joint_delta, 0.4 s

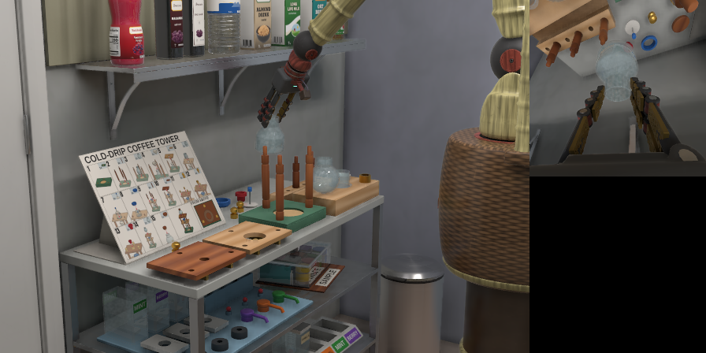R joints 4 8 57 71 -56 17 74, 751 -110 273, 53 -27 -80, 46 89 0, 45. Torso joints 276. Base. Camera -282 1963 657, 44 -87 -24, -89 -45 0

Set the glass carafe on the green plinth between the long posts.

R446392477644564513452494 B500500500
